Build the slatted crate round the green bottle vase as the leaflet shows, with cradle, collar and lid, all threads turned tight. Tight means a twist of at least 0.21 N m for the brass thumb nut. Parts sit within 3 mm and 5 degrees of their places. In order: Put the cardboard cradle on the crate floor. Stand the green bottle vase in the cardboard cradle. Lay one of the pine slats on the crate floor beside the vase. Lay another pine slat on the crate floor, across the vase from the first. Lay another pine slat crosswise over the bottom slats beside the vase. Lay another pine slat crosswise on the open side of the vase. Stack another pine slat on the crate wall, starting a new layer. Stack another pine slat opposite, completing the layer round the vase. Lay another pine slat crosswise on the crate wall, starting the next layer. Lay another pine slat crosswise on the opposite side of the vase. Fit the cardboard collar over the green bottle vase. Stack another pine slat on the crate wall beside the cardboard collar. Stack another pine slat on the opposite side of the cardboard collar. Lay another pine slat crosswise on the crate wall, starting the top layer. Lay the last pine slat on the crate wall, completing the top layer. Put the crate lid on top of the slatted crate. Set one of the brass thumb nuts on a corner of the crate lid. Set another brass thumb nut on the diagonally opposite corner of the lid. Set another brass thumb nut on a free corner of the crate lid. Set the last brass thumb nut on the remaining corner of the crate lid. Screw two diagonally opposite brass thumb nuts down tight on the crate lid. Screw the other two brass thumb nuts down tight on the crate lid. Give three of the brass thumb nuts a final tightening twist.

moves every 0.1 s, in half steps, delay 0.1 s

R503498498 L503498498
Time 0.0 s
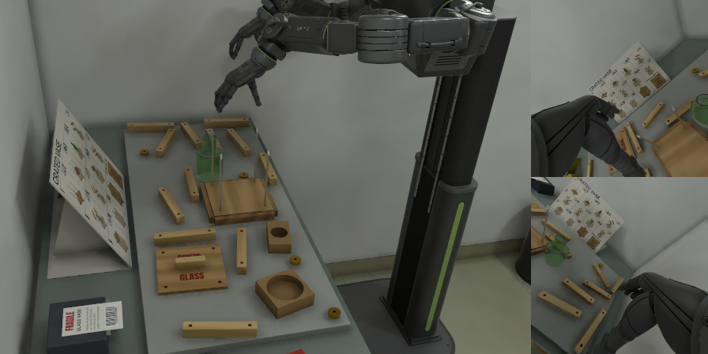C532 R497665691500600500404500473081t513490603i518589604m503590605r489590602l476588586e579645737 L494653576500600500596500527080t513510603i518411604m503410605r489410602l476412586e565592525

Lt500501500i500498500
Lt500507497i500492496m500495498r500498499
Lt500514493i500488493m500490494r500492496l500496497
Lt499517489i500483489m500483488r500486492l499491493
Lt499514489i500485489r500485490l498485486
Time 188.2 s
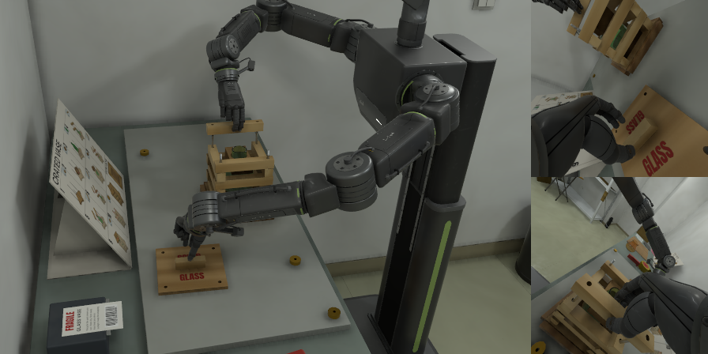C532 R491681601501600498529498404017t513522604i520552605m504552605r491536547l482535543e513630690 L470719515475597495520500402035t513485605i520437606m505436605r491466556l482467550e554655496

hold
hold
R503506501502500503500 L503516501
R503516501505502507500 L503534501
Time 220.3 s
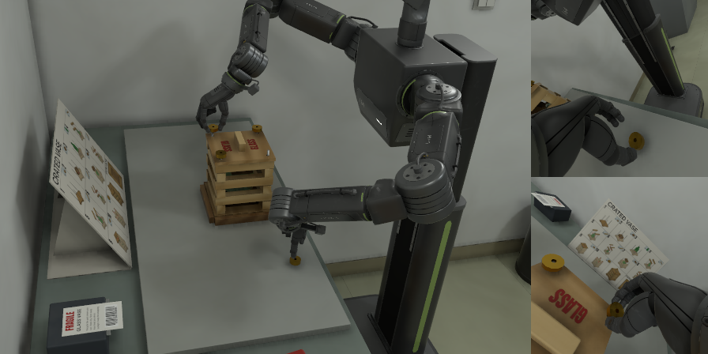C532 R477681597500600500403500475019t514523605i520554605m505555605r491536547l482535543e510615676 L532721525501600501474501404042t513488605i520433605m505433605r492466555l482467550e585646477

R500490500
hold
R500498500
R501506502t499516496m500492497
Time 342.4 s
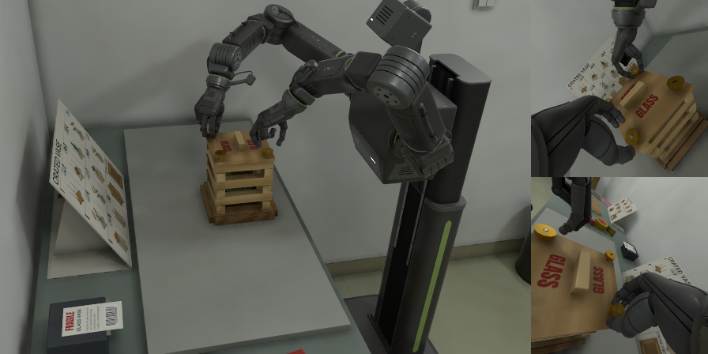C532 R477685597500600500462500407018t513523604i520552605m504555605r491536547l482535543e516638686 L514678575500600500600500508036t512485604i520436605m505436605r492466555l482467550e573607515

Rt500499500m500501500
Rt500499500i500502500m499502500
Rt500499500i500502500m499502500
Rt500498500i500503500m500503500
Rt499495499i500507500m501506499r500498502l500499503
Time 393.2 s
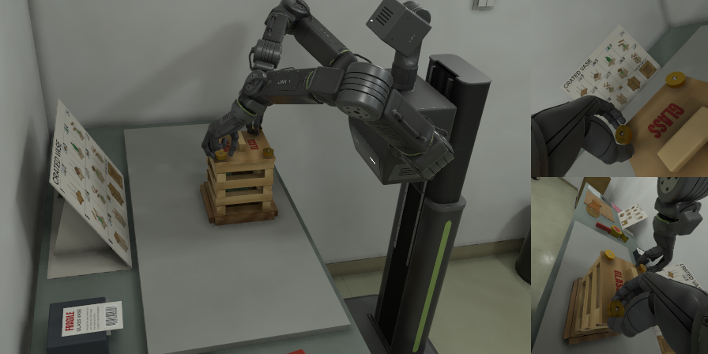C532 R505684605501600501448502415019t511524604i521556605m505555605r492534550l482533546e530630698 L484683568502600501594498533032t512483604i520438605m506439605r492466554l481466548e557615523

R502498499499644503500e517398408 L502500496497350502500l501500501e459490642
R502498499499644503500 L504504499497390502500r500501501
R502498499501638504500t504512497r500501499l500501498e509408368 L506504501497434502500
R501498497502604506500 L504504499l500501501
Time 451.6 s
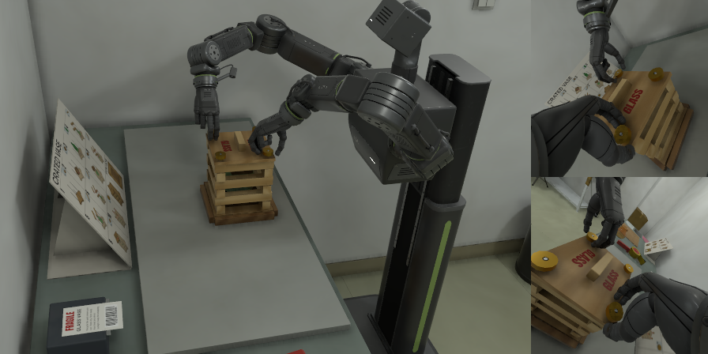C532 R476684597500600500516500401038t513514604i520564605m505564605r492534555l482532550e512644681 L513685576500600500599500483036t512486604i520437605m505437605r491466550l481467546e568617507

L502498499500496500500m500500501r500501504l501500501
L502496496500492500500r500501504l501500501
L502494496500484500500l501500501
L501490497500474500500l500500501
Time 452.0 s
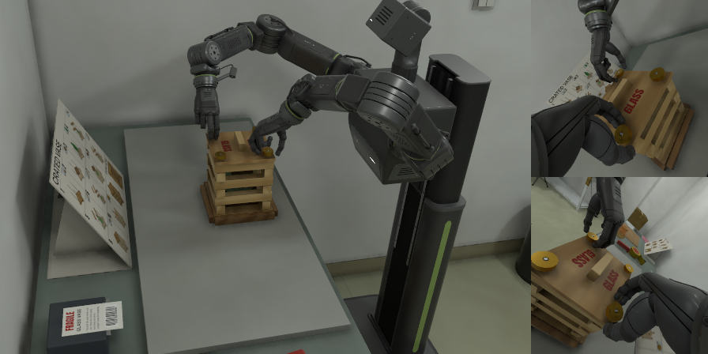C532 R476684597500600500516500401038t513514604i520564605m505564605r492534555l482532550e512644681 L513684575500600500599500486036t513485604i520437605m505437606r491467555l482467547e568616507

L502484499500470500500l500500501
L503478501500470500500l500500501
L503472501500478500500l500500501
L503466501l500500501
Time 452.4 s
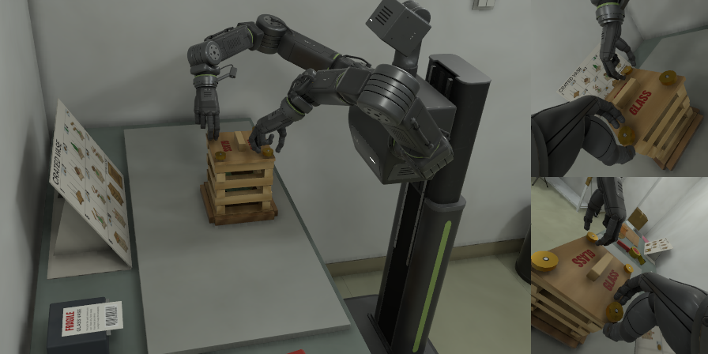C532 R476684597500600500516500401038t513514604i520564605m505564605r492534555l482532550e512644681 L513682575500600500600500502036t513485604i520437605m505437606r491467555l482467549e569613511

L503472501l501500501
Ll501500501
hold
L502496499
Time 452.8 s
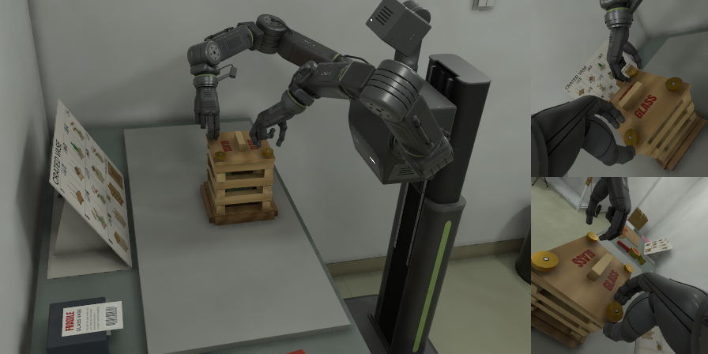C532 R476684597500600500516500401038t513514604i520564605m505564605r492534555l482532550e512644681 L513678575500600500600500504036t513485604i520437605m505437606r491467555l482467550e570612511

hold
hold
R503500501t500502500i500498500m500498500
R502500503t500507500i500493500m500493500
Rt500512500i500488500m500488500
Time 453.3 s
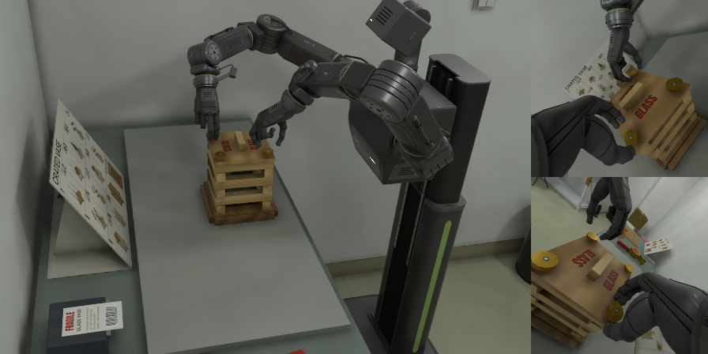C532 R476685597500600500516500401033t513516604i520562605m505562605r492534555l482532550e512644681 L513678575500600500600500504036t513485604i520437605m505437606r491467555l482467550e570612511

Rt500511500i500489500m500489500
R503500501t500505499i499497499m500498499
R503500501501504502500t501514495i498494497m500495496r500500498l501501499
R503500501500524500500t502523491i498489496m500491495l501501498
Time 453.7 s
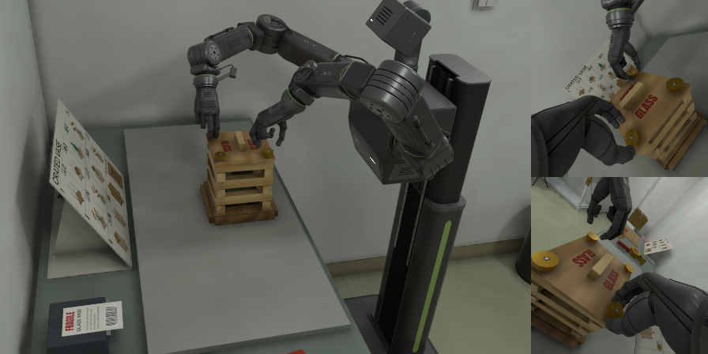C532 R476685598500600500516500401021t513522604i520556605m505556605r492534554l482533549e512644681 L513678575500600500600500504036t513485604i520437605m505437606r491467555l482467550e570612511

R503498501500548500500t502524491i498488496m500490496r500500498
R503498501500568500500t503524491i498486496m500488496r500500498l500500498e526462524
R503498501500574500500r500500498l500500498
R503498501500558500500t505520493i498488497m499490497r500500498
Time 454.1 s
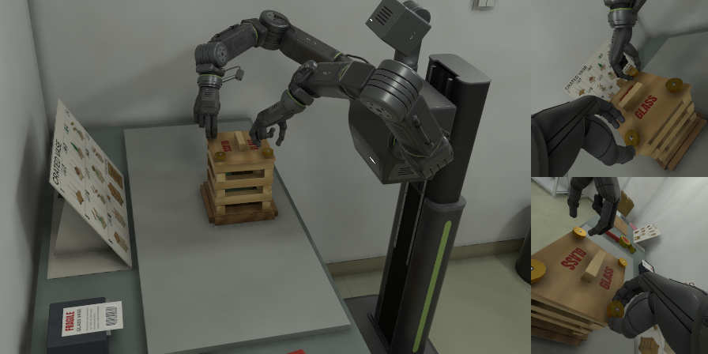C532 R476685598500600500487500401018t509524604i521555605m506555605r492534552l482533547e515639685 L513678575500600500600500504036t513485604i520437605m505437606r491467555l482467550e570612511

Rt507516495i498491497m499492497r500500498l500501498
Rt509517495m499491497r500500498
Rt510520493i498489497m500490496r500500498l500501498
Rt510523491i498488496m499489495r500501498
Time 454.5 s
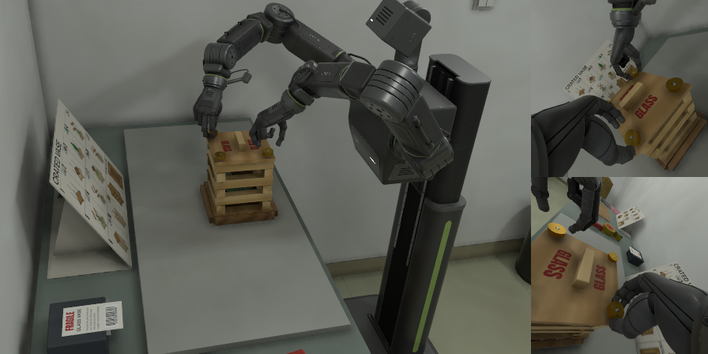C532 R476685598500600500472500404018t509524604i521555605m505555605r492534549l482534545e517637685 L513678575500600500600500504036t513485604i520437605m505437606r491467555l482467550e570612511

Rt510524491i497487496l500501498
R504498499500504500500r500501499
R504498499500524500500r500501499
R504498499500544500500
R504498499501542502500
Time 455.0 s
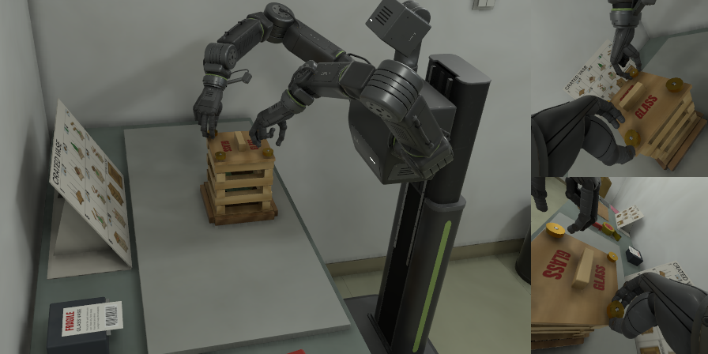C532 R476685598500600500467500406018t509525604i520555605m504554604r492536547l482535543e518635686 L513678575500600500600500504036t513485604i520437605m505437606r491467555l482467550e570612511

Rt512524491
hold
R502498499500506500500
hold
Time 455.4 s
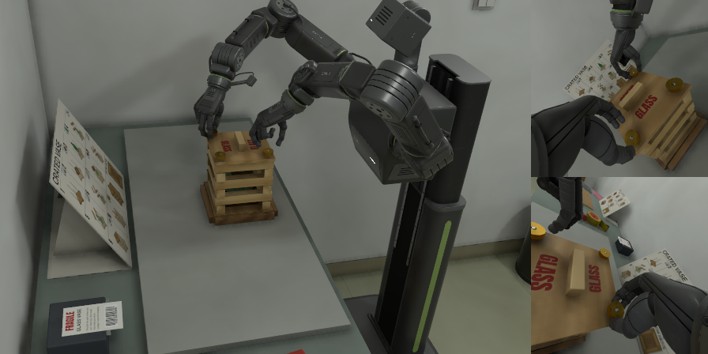C532 R476685598500600500454500411018t508524604i520555605m504554604r492536547l482535543e519632685 L513678575500600500600500504036t513485604i520437605m505437606r491467555l482467550e570612511

Rt513524490
hold
R504498499500504500500
R504498499500516500500
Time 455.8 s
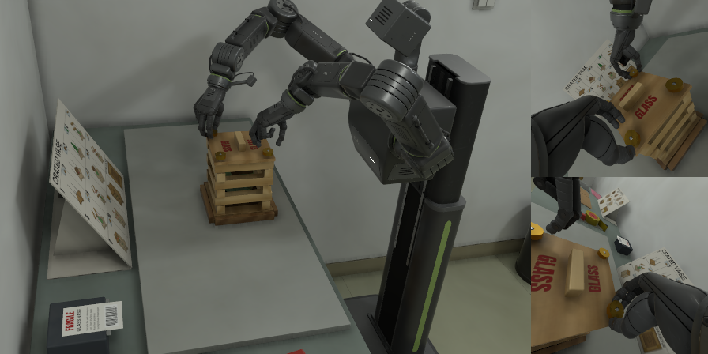C532 R476685598500600500453500412018t509524604i520555605m504554604r492536547l482535543e519632685 L513678575500600500600500504036t513485604i520437605m505437606r491467555l482467550e570612511

R504498499500528500500t514524490i497486495m500490496
R503498498501528502500
hold
hold
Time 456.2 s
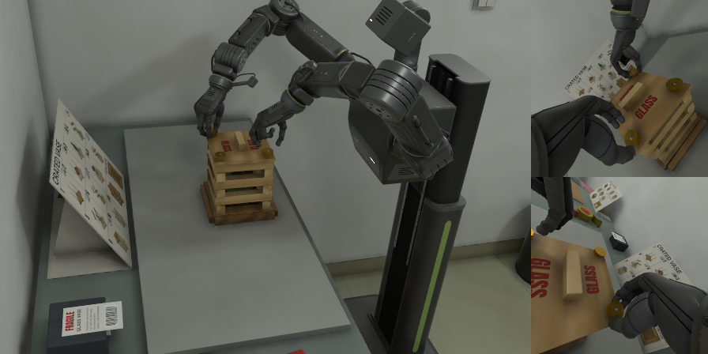C532 R476685598500600500443500418018t510524604i520555605m504554604r492536547l482535543e520629684 L513678575500600500600500504036t513485604i520437605m505437606r491467555l482467550e570612511

hold
hold
hold
R503498498500476500500
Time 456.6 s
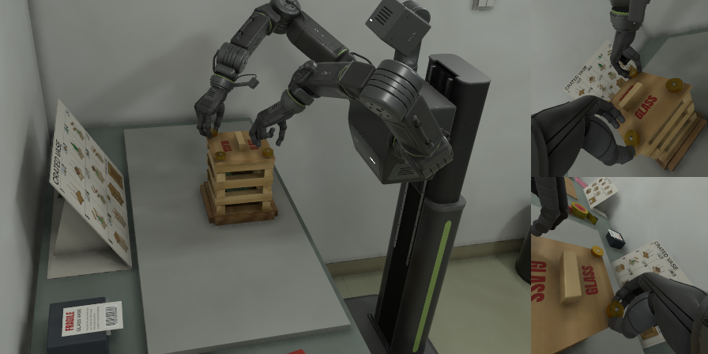C532 R476685598500600500442500419018t511524604i519555605m504554604r492536547l482535543e521629684 L513678575500600500600500504036t513485604i520437605m505437606r491467555l482467550e570612511

R503498498500454500500
R503498498500454500500
Rm501492497
R506498498500486500500
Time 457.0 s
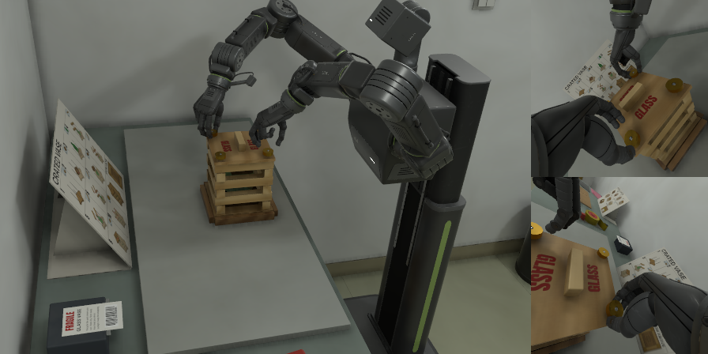C532 R476685598500600500458500409018t515524604i519556605m504552604r492536547l482535543e518634686 L513678576500600500600500504036t513485604i520437605m505437606r491467555l482467550e570612511

hold
hold
Rt506525490i499484495m500493497
R507498495500504500500
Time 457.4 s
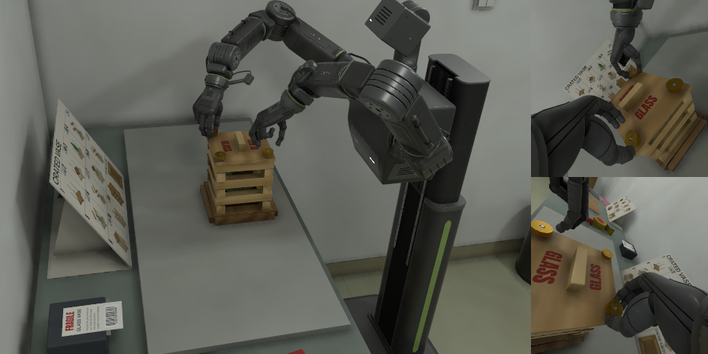C532 R475685598500600500461500408018t516524604i519556605m505552604r492536547l482535543e518635686 L513678576500600500600500504036t513485604i520437605m505437606r491467555l482467550e570612511

R507498495500522500500
R507500495500542500500t505524490
R508500497502554499500e518450480
R507498495500554500500e517454479
